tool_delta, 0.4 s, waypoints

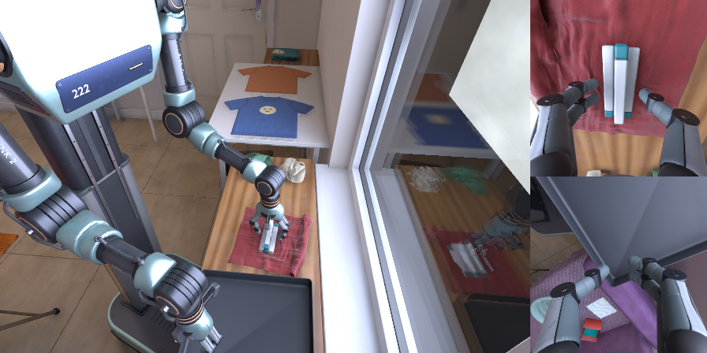R -143 729 267, 0 100 0, 88 0 -48, 26, tips 0 -22 145, 12 21 147, -12 21 147. L 23 811 637, 1 100 0, -98 1 19, 58, tips 0 38 146, 12 -37 147, -12 -37 147. Base. Camera 846, 1 66 75, 100 -1 0

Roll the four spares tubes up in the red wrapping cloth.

R500500500500500500501t500500500i500500500m500500500 L500500482500500500501t500501500i500500500m500499500 B500500500
